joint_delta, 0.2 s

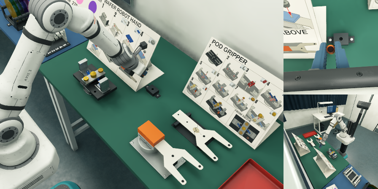R joints 1 35 114 115 5 63, 669 4 152, 56 7 -83, 6 -100 -4, 15. Torso joints 605. Base. Camera 24 -737 1142, 42 49 -76, 75 -66 0

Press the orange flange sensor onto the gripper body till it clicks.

R483482516544472502485
